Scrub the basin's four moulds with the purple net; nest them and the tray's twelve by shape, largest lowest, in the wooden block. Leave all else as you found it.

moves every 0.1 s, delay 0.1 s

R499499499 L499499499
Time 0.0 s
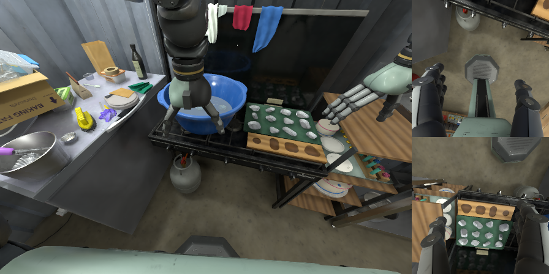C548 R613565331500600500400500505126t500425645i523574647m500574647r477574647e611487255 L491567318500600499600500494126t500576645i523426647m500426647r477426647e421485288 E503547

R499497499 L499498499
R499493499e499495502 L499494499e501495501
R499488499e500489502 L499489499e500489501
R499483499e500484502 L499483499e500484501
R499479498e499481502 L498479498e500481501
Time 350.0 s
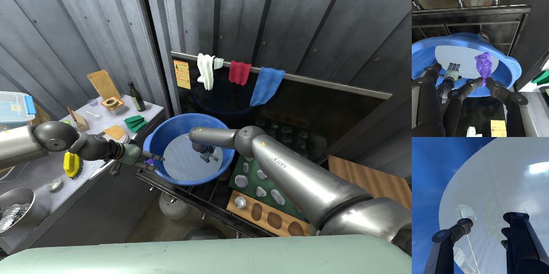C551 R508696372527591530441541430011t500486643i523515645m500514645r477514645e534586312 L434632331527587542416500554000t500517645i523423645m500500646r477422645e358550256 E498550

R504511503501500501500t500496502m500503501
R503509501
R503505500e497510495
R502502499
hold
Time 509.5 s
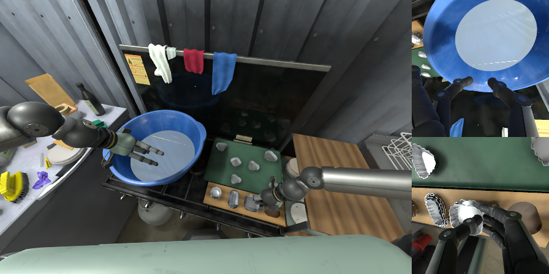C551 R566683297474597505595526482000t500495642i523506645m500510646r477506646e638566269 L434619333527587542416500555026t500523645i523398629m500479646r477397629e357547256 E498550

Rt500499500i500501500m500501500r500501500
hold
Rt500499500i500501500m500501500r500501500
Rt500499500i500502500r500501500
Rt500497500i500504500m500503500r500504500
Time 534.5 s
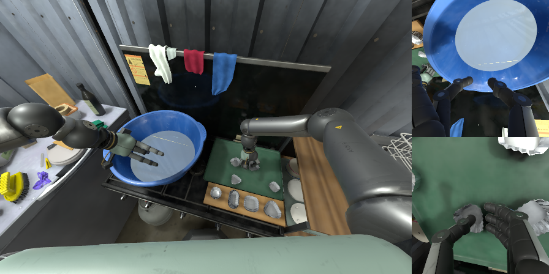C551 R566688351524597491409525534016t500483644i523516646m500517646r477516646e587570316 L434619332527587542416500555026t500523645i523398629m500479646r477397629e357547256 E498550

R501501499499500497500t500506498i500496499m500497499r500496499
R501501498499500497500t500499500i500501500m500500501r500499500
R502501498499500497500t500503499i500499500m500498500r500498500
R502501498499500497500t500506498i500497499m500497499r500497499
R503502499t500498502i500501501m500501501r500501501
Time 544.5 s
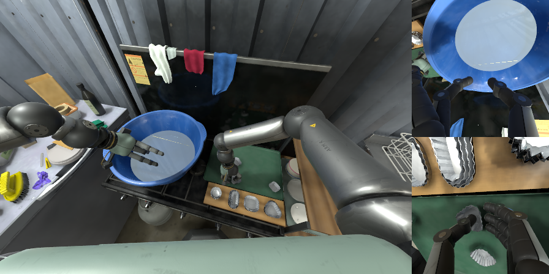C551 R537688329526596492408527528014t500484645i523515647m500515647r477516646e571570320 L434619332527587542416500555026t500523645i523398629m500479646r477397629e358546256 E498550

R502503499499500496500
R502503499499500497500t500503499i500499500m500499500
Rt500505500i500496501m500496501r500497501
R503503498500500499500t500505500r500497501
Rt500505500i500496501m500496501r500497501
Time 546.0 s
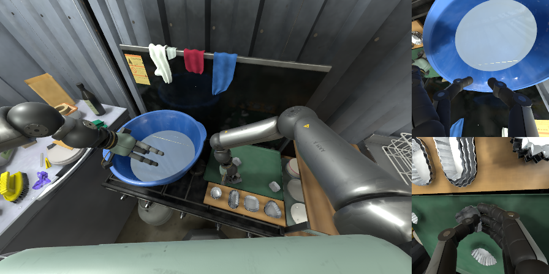C551 R537686329531595491409532527000t500491644i523504645m500507646r477506645e567571320 L434619332527587542416500555026t500523645i523398629m500479646r477397629e358546256 E498550

R505467495500501500500
R514473486500505499500e515477501
R526482475499509498500e520477499
R536490466498513498500e530488495
R541497461498515498500e540497490
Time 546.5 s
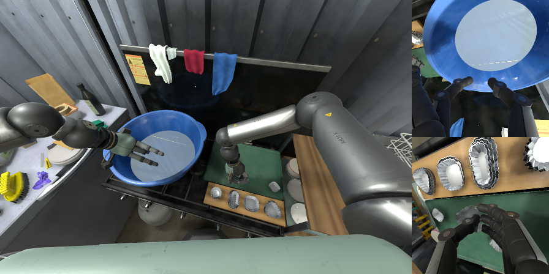C551 R547673320532594486414534538000t500491644i523504645m500507646r477506645e580559320 L434619332527587542416500555026t500523645i523398629m500479646r477397629e358546256 E498550

R543500459498516498500e542501487
R543500459498515497500
R541499460498515497500
R539499461498514498500
R532500469499512499500
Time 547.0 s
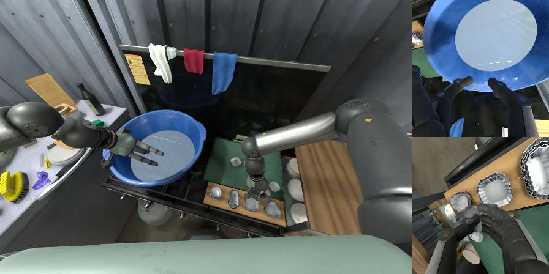C551 R569673298530592475429539559000t500491644i523504645m500507646r477506645e602560311 L434619332527587542416500555026t500523645i523398629m500479646r477397629e358546256 E498550

R523500478499509499500
R513500487
hold
R500499500500500499500
hold
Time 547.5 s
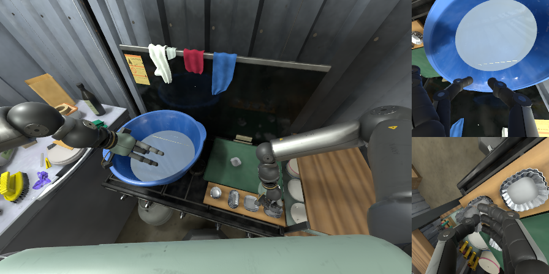C551 R575673292529591471435540564000t500491644i523504645m500507646r477506645e609560307 L434619332527587542416500555026t500523645i523398629m500479646r477397629e357546256 E498550

hold
R505506499503501503500
R508512500506503506500
R508514499506503506500
R505513499505502505500
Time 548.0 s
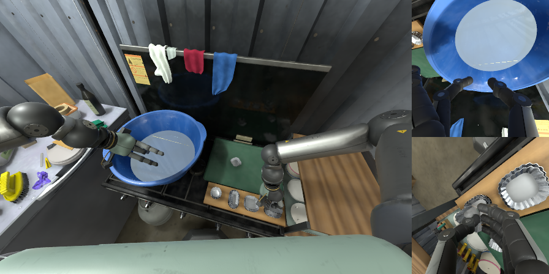C551 R577676293524594476435534568000t500491644i523504645m500507646r477506645e614561303 L434619332527587542416500555026t500523645i523398629m500479646r477397629e358546256 E498550

R503512499e509510490
R501510499e504512494
R500506499
hold
hold
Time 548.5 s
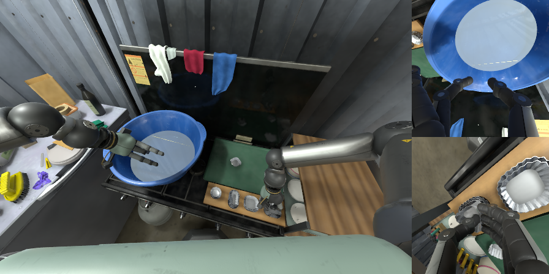C551 R578682293520595478435530570000t500491644i523504645m500507646r477506645e618565299 L434619332527587542416500555026t500523645i523398629m500479646r477397629e357546256 E498550

hold
hold
hold
hold
R499499500
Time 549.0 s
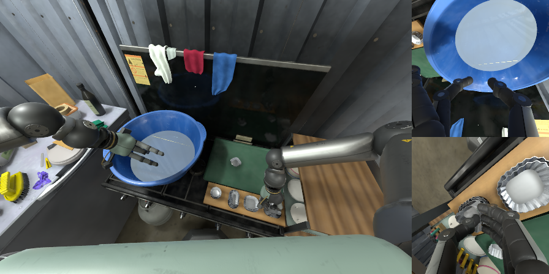C551 R578682293520596478435530570000t500491644i523504645m500507646r477506645e618565299 L434619332527587542416500555026t500523645i523398629m500479646r477397629e357546256 E498550

hold
hold
hold
Rt500506498i500498500m500497499r500498500
Rt500499500i500499500m500499500r500499500
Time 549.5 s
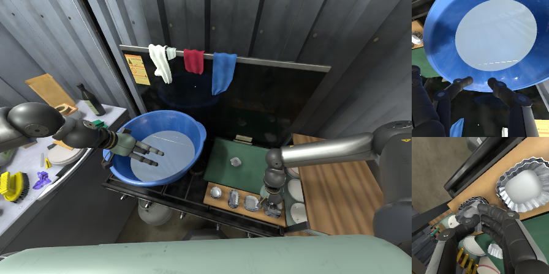C551 R578682293520596478435530570000t500491644i523504646m500507646r477506645e618565299 L434619332527587542416500555026t500523645i523398629m500479646r477397629e357546256 E498550

Ri500501500m500501500r500501500
hold
Rt500500499i500501500m500501500r500502500
Rt500499500i500502500m500501500
Rt500495500i500505500m500506500r500505500
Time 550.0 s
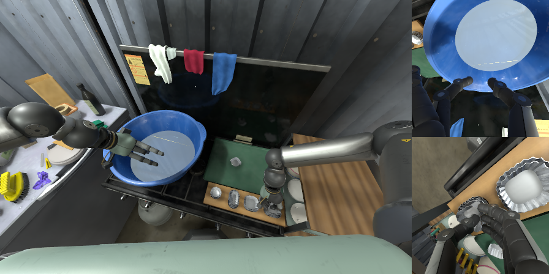C551 R578682293520596478435530570001t500489644i523505646m500508647r477507646e618565299 L434619332527587542416500555026t500523645i523398629m500479646r477397629e357546256 E498550

Rt500493500i500509500m500507499r500507500
Ri500509501m500506500r500507501
hold
hold
hold
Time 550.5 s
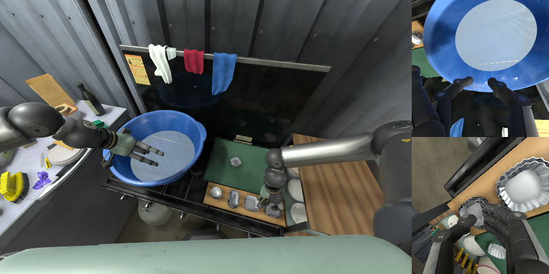C551 R578682293520596478435530570015t500483644i523515647m500515646r477515646e618565299 L434619332527587542416500555026t500523645i523398629m500479646r477397629e357546256 E498550

R501495500i500501500r500501500
R502487502
R498481508500497500500t500496501i500504500m500504500r500504500
R493479516500493500500t500493501i500508500m500508500r500508500
R485483526500486501500t500491500i500509500m500509500r500509500
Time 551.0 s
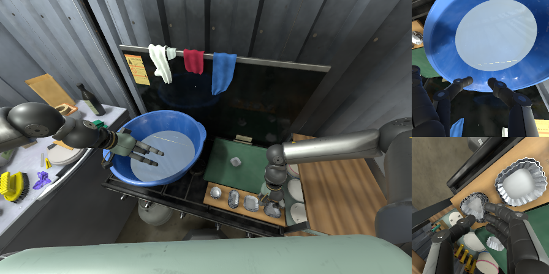C551 R577675297521596480431529566021t500480645i523519647m500519646r477519646e617561300 L434619332527587542416500555026t500523645i523398629m500479646r477397629e357547256 E498550

R475490536500478501500
R468495541500473501500t500496500e459495531
R466497543500471501500e457494529
R466497543501471501500e459495524
R467497542501471502500e462496519
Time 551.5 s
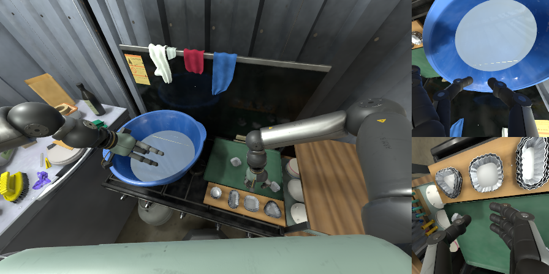C551 R561671319526596491408528527034t500473645i523525647m500525647r477525646e598558314 L434619332527587542416500555026t500523645i523398629m500479646r477397629e358546256 E498550

R467496543501471502500e464494516
R468496543501471501500e464493514
R469497542501472501500e467495511
R470497540500473502500e469496509
R473497535500476502500
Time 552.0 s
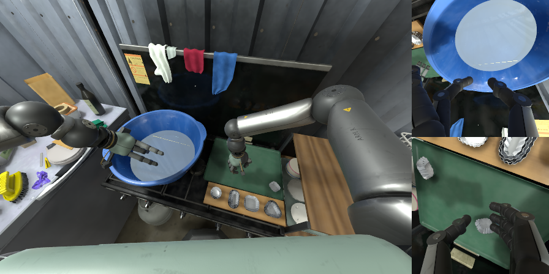C551 R545669340525597504405526481034t500473645i523525647m500525647r477525646e583555320 L434618332527587542416500555026t500523645i523398629m500479646r477397629e358546256 E498550

R480497528501481501500
R488498516501488501500
R495499507
hold
hold
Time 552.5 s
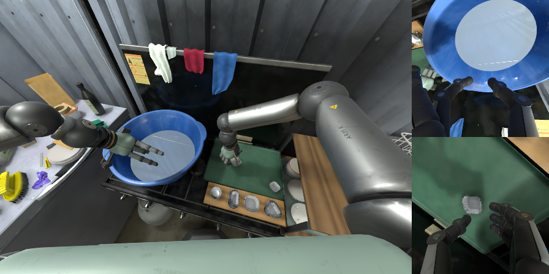C551 R536669351522597510412524458034t500473645i523525647m500525647r477525646e574553322 L434618332527587542416500555026t500523645i523398629m500479646r477397629e358546256 E498550

hold
hold
hold
R502500498
hold
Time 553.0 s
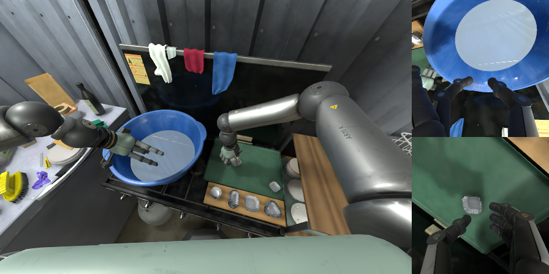C551 R537669351522597510412524459034t500473645i523525647m500525647r477525646e574553322 L434618332527587542416500555026t500523645i523398629m500479646r477397629e358546256 E498550

hold
hold
R502506500t500504500i500496500m500497500r500497500
R504512500t500505500i500495500m500495500r500495500e499513500
R505516500t500505500i500495500m500495500e504519498
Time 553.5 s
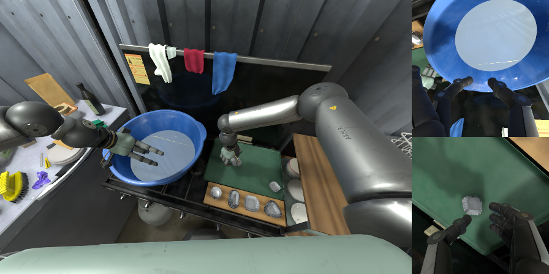C551 R537672351522597510412524459029t500476645i523523647m500523647r477523646e574556322 L434618332527587542416500555026t500523645i523398629m500479646r477397629e358546256 E498550

R505516501t500504500i500496500m500495500r500495500e502520498
R506517501t500503500i500498500m500499500r500499500e498515499
R505517501t500507498i500496499m500497499r500497499
R504515500t500501500i500499500m500499500r500501500
R504513501t500504499i500498500m500498500r500498500
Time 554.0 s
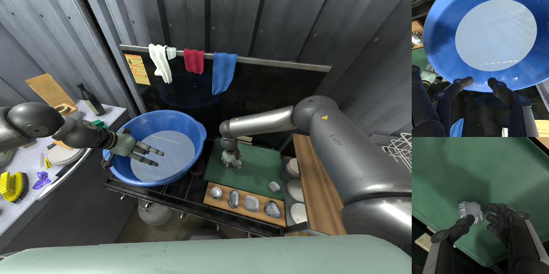C551 R539681352522597510412524459019t500482644i523518646m500518646r477519646e575564321 L434619332527587542416500555026t500523645i523398629m500479646r477397629e358546256 E498550

R504513501t500498501i500500501m500500501r500499501
R504512500t500500501i500499500m500499500r500499500
R503509500t500501501i500497500m500497500r500497500
R502507500501500499500t500503499i500498499m500498499r500498499
R501505500502500497500t500501500i500499500m500499500r500499500
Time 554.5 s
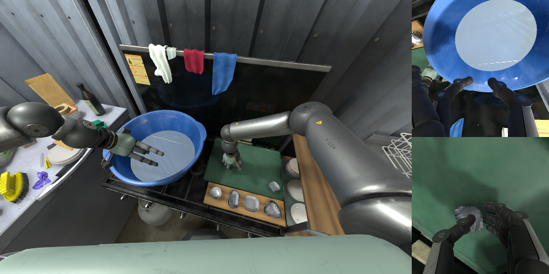C551 R541687352522597510412524459017t500482645i523516647m500517647r477517646e574567320 L434619332527587542416500555026t500523645i523398629m500479646r477397629e358546256 E498550

R500502499502500497500t500502500i500499500m500499500e492508500
R500501499502500497500t500505498i500497499m500498499r500498499e495509499
R501502499502500496500t500509497i500496499m500496499r500496499e493509499
R501502499502500496500t500499501i500501501m500500501r500499501
R500502499502500496500t500498501i500501501r500502501
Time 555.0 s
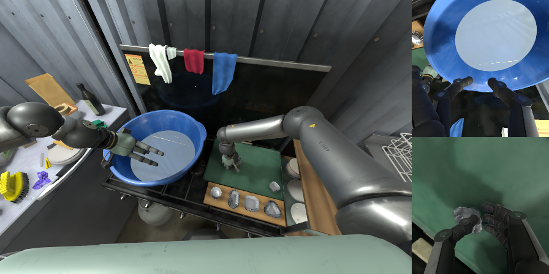C551 R541689352528595513414531460007t500488643i523512645m500513645r477513645e571571320 L434619332527587542416500555026t500523645i523398629m500479646r477397629e358546256 E498550

R501502499t500501501i500498501m500499501r500499501
Rt500503501i500497501m500497501r500498501
Ri500497501r500498501
Rt500504500i500497501m500497501r500497501
Rt500505500i500496501m500497501r500497501
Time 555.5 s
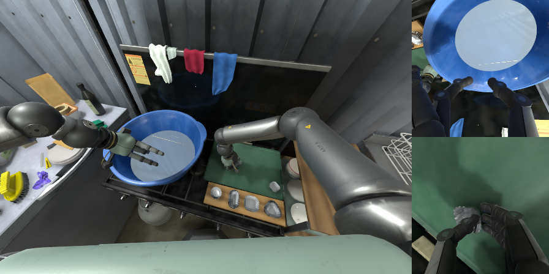C551 R541689353531594515415534460002t500489645i523508646m500509646r477510646e569572320 L434619332527587542416500555026t500523645i523398629m500479646r477397629e358546256 E498550

R502500499t500505500m500496501r500497501
R502492499t500499500i500498500m500502500r500496500
R502483498t500503498i500499499m500499499r500500499
R502473498t500508496i500497498m500495497r500498498
R503469495500498500500t500513494i500495497m500492497r500497498
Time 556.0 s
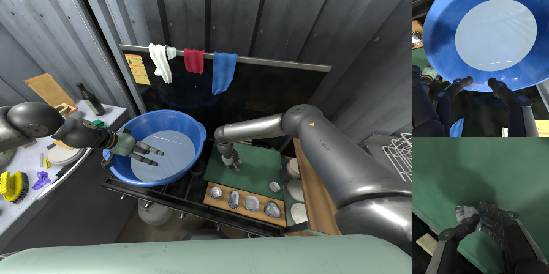C551 R541684352531594515415534460000t500491645i523504646m500508647r477506646e570570320 L434619332527587542416500555026t500523645i523398629m500479646r477397629e358546256 E498550

R505473488500488500500i500495498
R510481480500475500500m500491497r500496499
R515490471501465500500
R517496465501459500500r500495498e550494486
R517499463501457501500m500491496e562506475
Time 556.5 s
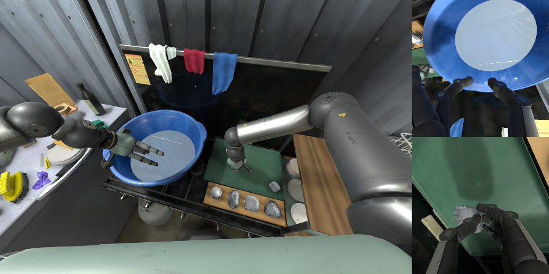C551 R545674343522594527438535430000t500493644i523503645m500508647r477505646e583559319 L434619332527587542416500555026t500523645i523398629m500479646r477397629e358546256 E498550

R518500464501457501500e565505467
R517500468502460500500
R515500471502464500500
R513500473501466500500
R513499473500465500500
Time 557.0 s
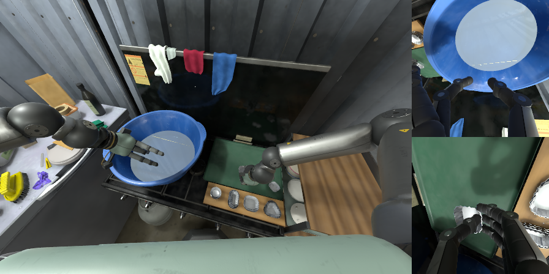C551 R554674325495593537507538408000t500493644i523503645m500508646r477505645e618559299 L434619332527587542416500555026t500523645i523398629m500479646r477397629e357547256 E498550

R513499473501465501500
R514499472502463501500
R515500470502461501500e536504442
R514499469502458501500e532511436
R516500468501456501500e523510443
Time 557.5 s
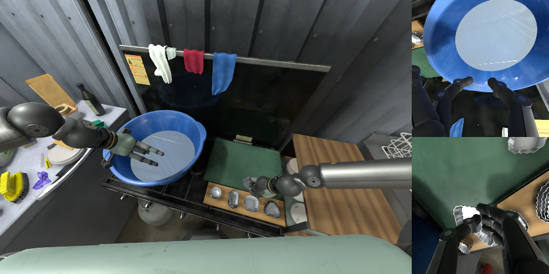C551 R560674311473592529559539430000t500493644i523503645m500508646r477505645e635558277 L434619332527587542416500555026t500523645i523398629m500479646r477397629e357546256 E498550

R516500470501459500500e514504459
R513499474502464500500e507502473
R509499482501476500500e504500485
R504500492500489500500e502500495
hold
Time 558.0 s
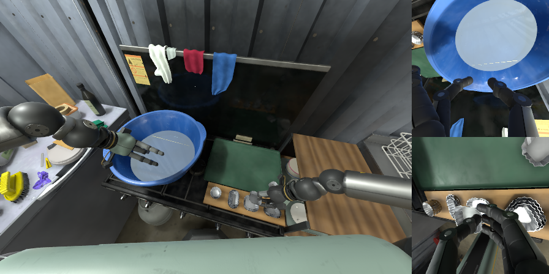C551 R567674298461591510588541477000t500493644i523503645m500508646r477505645e643561256 L434619333527587542416500555026t500523645i523398629m500479646r477397629e357546256 E498550

hold
hold
hold
hold
R499499499
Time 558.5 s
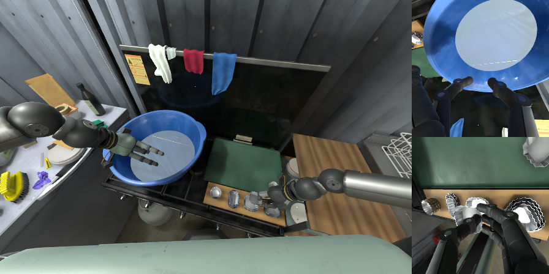C551 R567674298461591510588541477000t500493644i523503645m500508646r477505645e643561256 L434619333527587542416500555026t500523645i523398629m500479646r477397629e357546256 E498550

hold
R499500500t500509496m500490496
hold
hold
R498505497500499497500
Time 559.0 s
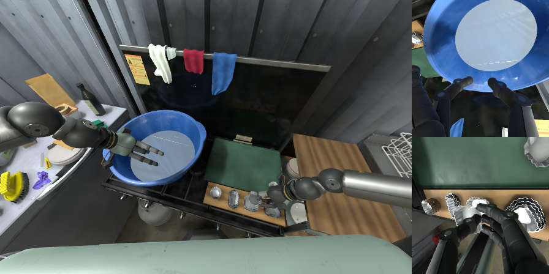C551 R566674298461591510589540477000t500493644i523502645m500508646r477505645e643561257 L434619333527587542416500555026t500523645i523398629m500479646r477397629e357546256 E498550

R496511495499498495500
R496514496499498495500
R497513498499499496500
R499511498
R500510498
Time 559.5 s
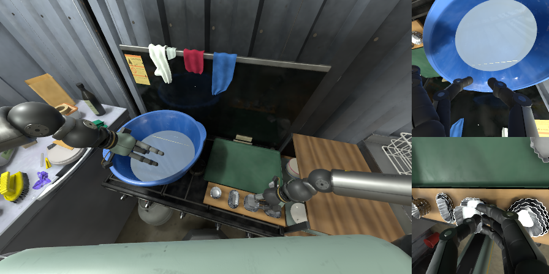C551 R565680297467594508592534479000t500493644i523502645m500508646r477505645e641564264 L434619333527587542416500555026t500523645i523398629m500479646r477397629e357546256 E498550

hold
R500501499
hold
R500500499
Rt500507497i500498499m500492497r500497499
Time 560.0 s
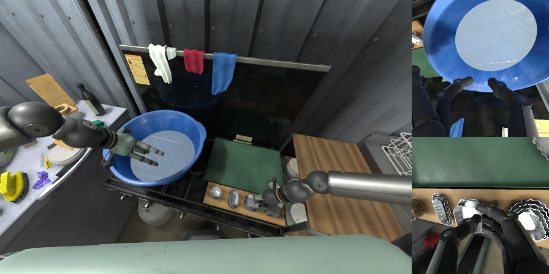C551 R565682297467594508592534479000t500493644i523502645m500508646r477505645e640565265 L434619333527587542416500555026t500523645i523398629m500479646r477397629e357546256 E498550

Rt500502499i500499500m500497499r500499500
Rt500499500i500501500m500501500r500501500
hold
Rt500499500i500501500m500501500r500501500
Ri500501500m500501500r500501500
